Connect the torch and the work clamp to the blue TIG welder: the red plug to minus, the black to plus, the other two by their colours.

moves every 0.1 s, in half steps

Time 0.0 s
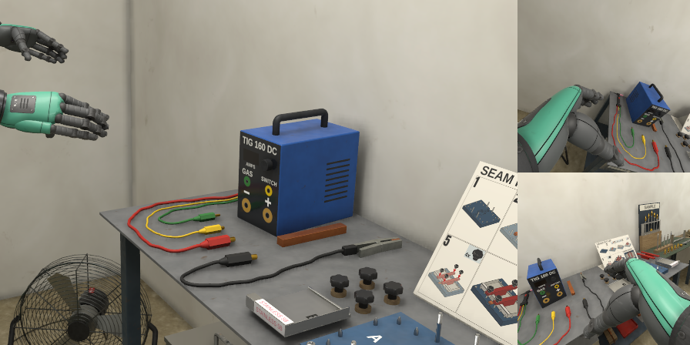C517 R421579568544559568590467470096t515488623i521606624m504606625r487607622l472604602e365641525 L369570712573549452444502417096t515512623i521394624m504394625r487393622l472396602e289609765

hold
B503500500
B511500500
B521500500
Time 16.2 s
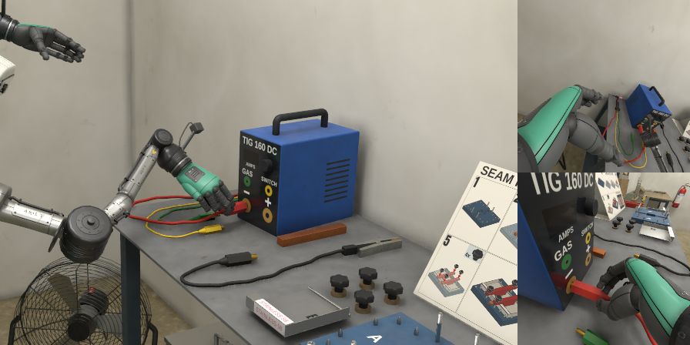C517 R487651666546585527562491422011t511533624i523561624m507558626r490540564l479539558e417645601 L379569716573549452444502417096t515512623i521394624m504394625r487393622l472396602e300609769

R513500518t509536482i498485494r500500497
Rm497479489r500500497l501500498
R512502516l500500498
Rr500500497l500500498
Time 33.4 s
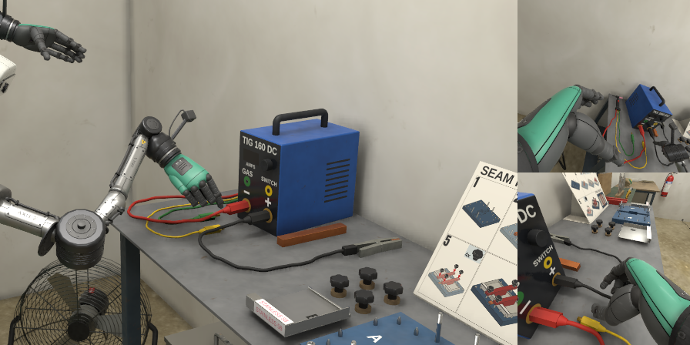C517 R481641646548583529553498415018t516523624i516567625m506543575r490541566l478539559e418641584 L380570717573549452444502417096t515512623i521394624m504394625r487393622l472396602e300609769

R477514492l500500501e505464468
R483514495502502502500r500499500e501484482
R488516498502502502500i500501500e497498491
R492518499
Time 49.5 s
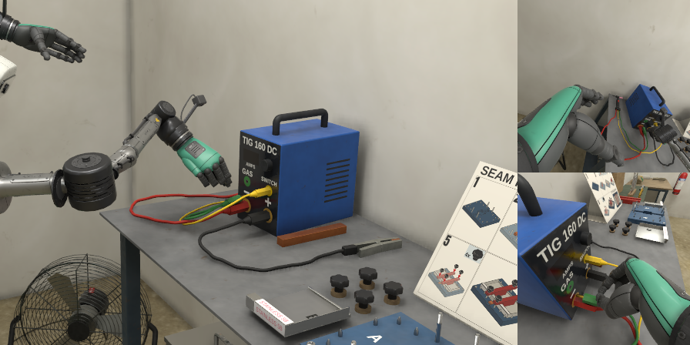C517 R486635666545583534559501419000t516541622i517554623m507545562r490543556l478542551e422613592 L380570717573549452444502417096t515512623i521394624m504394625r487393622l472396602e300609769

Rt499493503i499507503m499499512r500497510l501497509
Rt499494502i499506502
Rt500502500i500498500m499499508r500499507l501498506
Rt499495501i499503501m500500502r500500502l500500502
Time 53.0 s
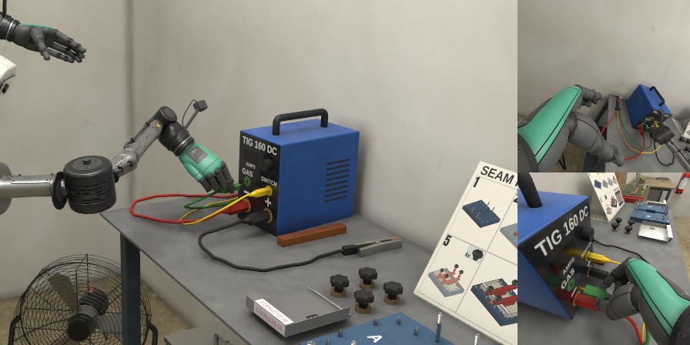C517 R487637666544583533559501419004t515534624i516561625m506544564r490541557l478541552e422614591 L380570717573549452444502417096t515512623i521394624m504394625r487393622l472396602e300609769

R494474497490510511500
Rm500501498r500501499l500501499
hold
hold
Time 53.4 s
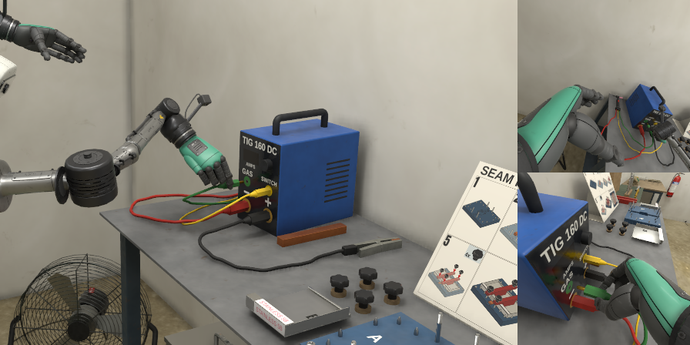C517 R487635666542586529557500418004t515534624i516561625m506545562r490542556l478542551e422612595 L380570717573550452444502417096t515512623i521394624m504394625r487393622l472396602e300609769

R503500505500496500500r499502499
R507502509500494500500
R510502512500494500500
R512502512
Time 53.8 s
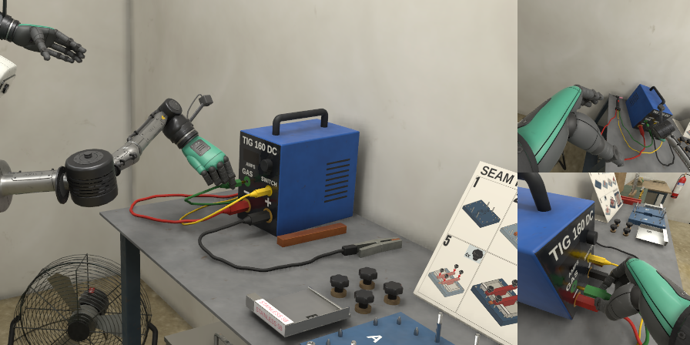C517 R489636668541586530559500420004t515534624i516561625m506545562r489543556l478542551e422612596 L380570717573549452444502417096t515512623i521394624m504394625r487393622l472396602e300609769

R514500512
R513498510
R507498505
hold
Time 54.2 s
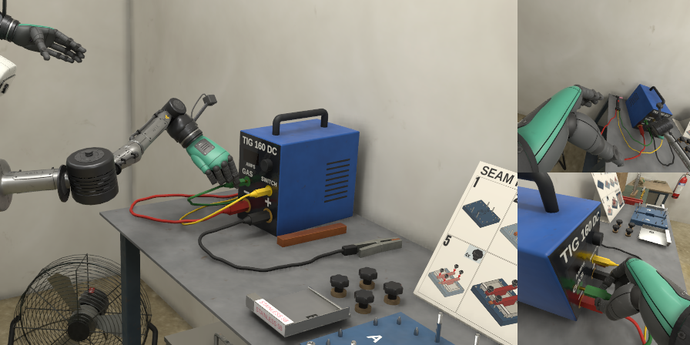C517 R491636669541586530559500420004t514534624i516561625m506545562r489543556l478542551e422612599 L380570716573549452444502417096t515512623i521394624m504394625r487393622l472396602e300609769

hold
hold
Rt504525490i505476489m500500501r500500501l501500501
R499498504t506535482i507466481
R499498506t506536482
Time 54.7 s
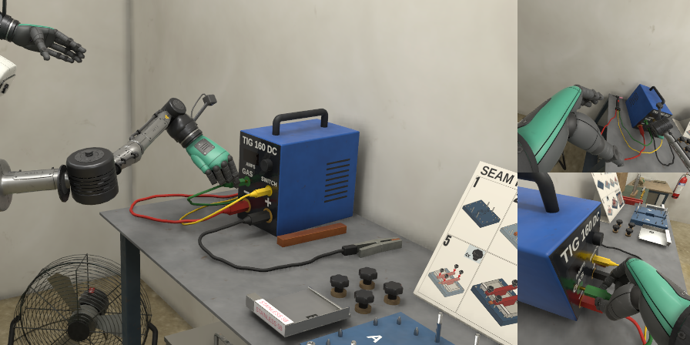C517 R490636670541586530559500420003t515535623i516560625m506545563r490543557l478542552e422612599 L380570716573549452444502417096t515512623i521394624m504394625r487393622l472396602e300609769

R499500506500502500500i508465481r500500499
R507500509500508500500l500500499
R512500514500514500500
R513500518500518500500
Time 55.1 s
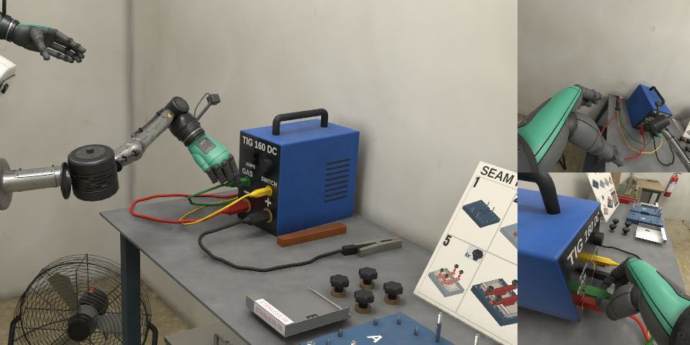C517 R492636671543586527553500415003t513535623i516560625m506545563r490543556l478542551e422612603 L380570716573549452444502417096t515512623i521394624m504394625r487393622l472396602e300609769

R513500520500520498500
R515500523500522498500
R516502525500520498500
R515502523500512498500t513534483i508464480
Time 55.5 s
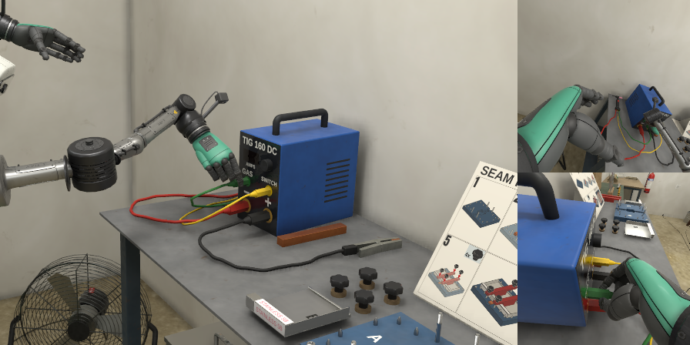C517 R494636673547586519539499408000t507538622i515562625m506545563r490543556l478542551e419611615 L379570716573549452444502417096t515512623i521394624m504394625r487393622l472396602e300609769

Rt512533483
hold
R506502511502498500500
hold
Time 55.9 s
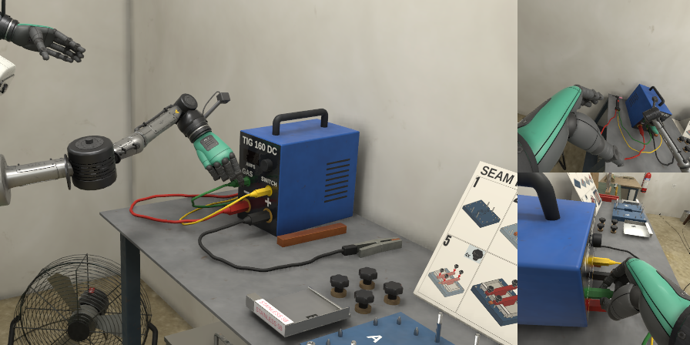C517 R494635673547586519538500407000t506539621i515562625m506545563r490543556l478542551e419611617 L379569716573549452444502417096t515512623i521394624m504394625r487393622l472396602e300609769

R504502513
R504502513500496498500t513529486i507465482m500500499
R503502507500484498500t512523490i506469486
R500502500502472500500t511520492i505473488e515500446
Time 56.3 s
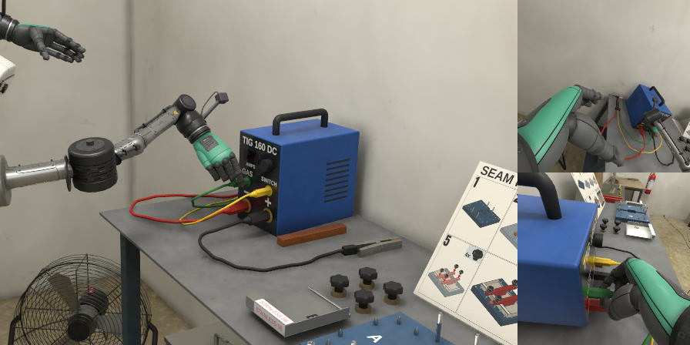C517 R494635673546586522544499410000t507538622i515563625m506545562r490543556l478542551e419611615 L379570716573549452444502417096t515512623i521394624m504394625r487393622l472396602e300609769

R497502495502466500500t511518493i505475490
R495502495502468500500t509517494i504478491
R496502497500478500500t506516494i503479492
Rt504516494i503481493
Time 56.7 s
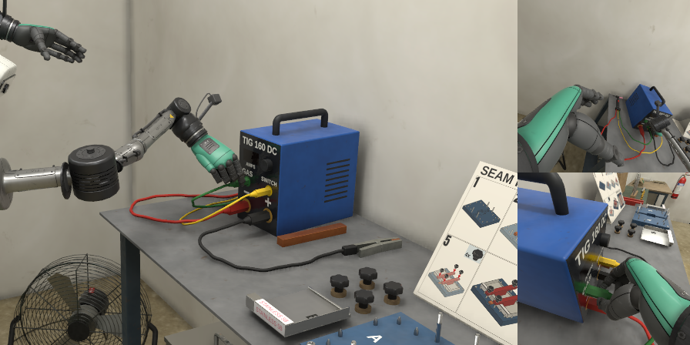C517 R494636672542586530559499419003t511536623i515562625m506545562r490543556l478542551e422612603 L380570717573550452444502417096t515512623i521394624m504394625r487393622l472396602e300609769

Rt503516495i502482494
Rt503515495i503483494
Rt502511496i502487496
R498500502500500502500t501504499i501495499
R500500502t500499500i500501500
Rt500499500
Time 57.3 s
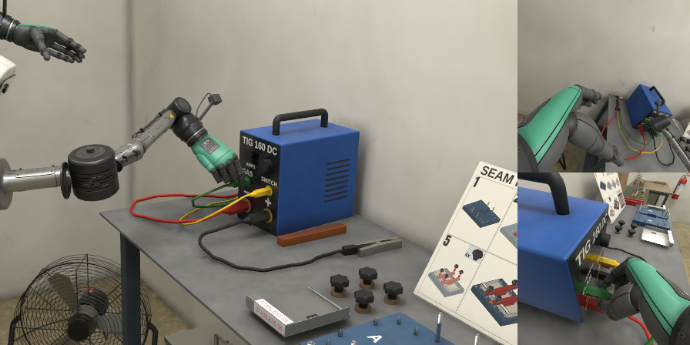C517 R494636672541586530559500419005t511534623i516563625m506545562r490543556l478542551e422612603 L380570717573549452444502417096t515512623i521394624m504394625r487393622l472396602e300609769

Rt500498500i499502500
Rt500498500i500502500
R496496499t501493500i500505500m500500502r500499501l500499501
R482470487t502487501i500511500m500497504r500499502
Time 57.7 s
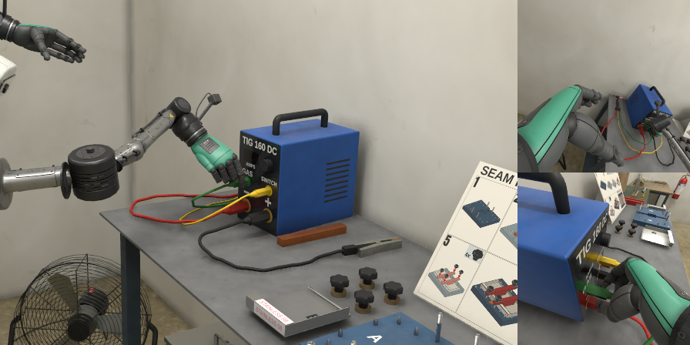C517 R493635672541586530559500420011t511530623i515568625m506545563r490542556l478541551e422612603 L380570717573549452444502417096t515512623i521394624m504394625r487393622l472396602e300609769

R464442470t503483501i500514500m500499508r500498506l501498505
R448426457t503487501i500509500m500499509r500499504l501499504e498470447
R437428450i500504500r500498504l501499506e497468445
R433430447m500500504r500498503e493470442
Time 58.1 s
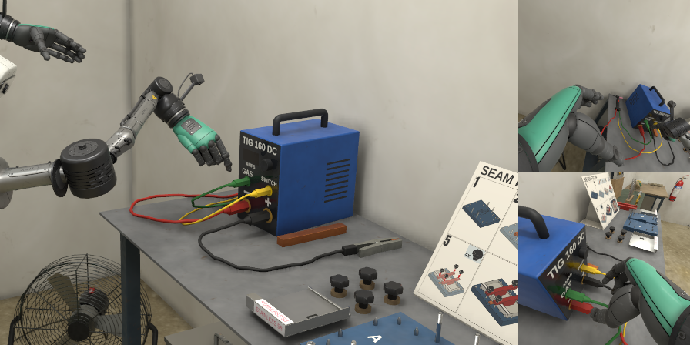C517 R481620663541586530559499420031t514515625i515579626m506543572r490540562l478540557e422607593 L380570717573549452444502417096t515512623i521394624m504394625r487393622l472396602e300609769

R433432447r500499503l500499504e487460441
R439442450l500500502e481448442
R448450457r500500502e479448452
R468470475m500500501r500500502e484466471 Le500500500
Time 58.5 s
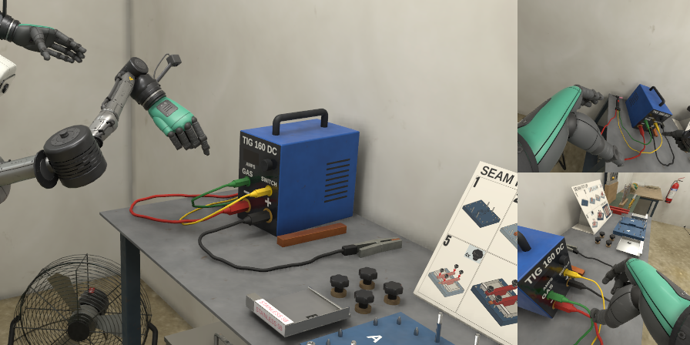C517 R469609653542586530560499420032t515514625i515579626m506543574r490539565l478539559e418597582 L380570716573549452444502417096t515512623i521394624m504394625r487393622l472396602e300609769

hold
R500502500500500502500r500501501
hold
hold
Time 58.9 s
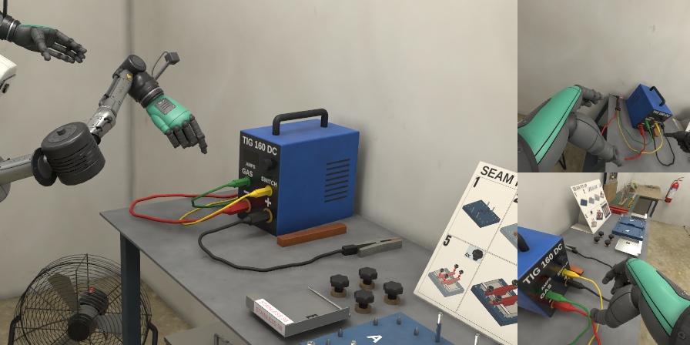C517 R469609653541586530559500420032t515514625i515579626m506543574r490540566l478539560e417595580 L380570717573550452444502417096t515512623i521394624m504394625r487393622l472396602e301609769

hold
hold
R498498500
hold
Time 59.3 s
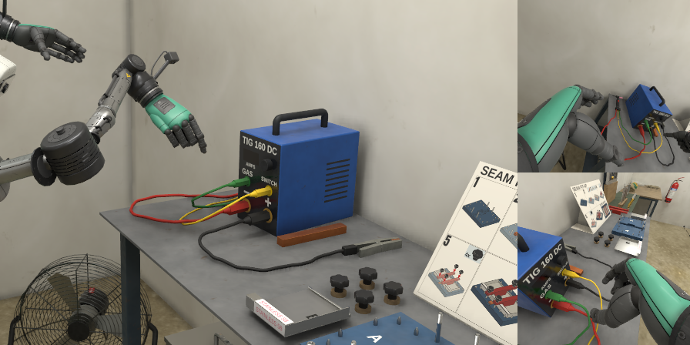C517 R469608653541586530560500420032t515514625i515579626m506543574r490540566l478539560e417595580 L380570717573549452444502417096t515512623i521394624m504394625r487393622l472396602e301609769

hold
hold
hold
hold
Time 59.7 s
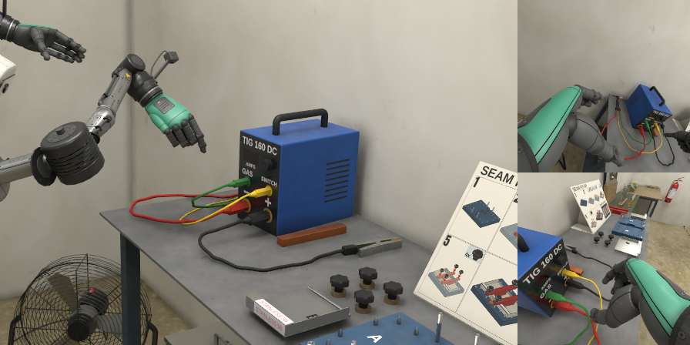C517 R469608653541586530559500420032t515514625i515579626m506543574r490540566l478539560e417595580 L380570717573549452444502417096t515512623i521394624m504394625r487393622l472396602e301609769

done
